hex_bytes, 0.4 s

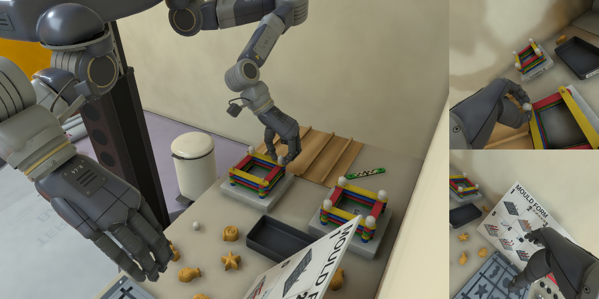R -153 344 280, 0 100 0, 90 0 -43, 96, tips 15 -12 123, 21 106 124, 4 106 125, -13 107 122, -28 104 102. L 112 525 682, 0 100 0, -88 0 48, 16, tips 15 -30 124, 23 -62 125, 7 -61 126, -10 -40 66, -21 -39 59. Base. Camera 1397, -4 58 81, 100 7 0

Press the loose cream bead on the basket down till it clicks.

800800800800800800000800800800800800800800800800800800800800800800800800800800800800E368027F08018048268037FF8147FD800800800800800800800800800
